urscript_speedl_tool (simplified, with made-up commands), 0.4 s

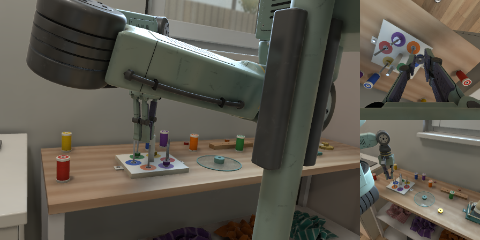R -71 170 693, 1 100 0, -54 0 -84, 18. Base. Camera 280, 2 18 98, 100 -9 0

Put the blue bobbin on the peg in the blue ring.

speedl(in_tool([-0.102, -0.043, 0.020, 0.00, 0.00, 0.00]), a=5)
rq_move(225)
set_base([0.000, 0.000, 0.000])
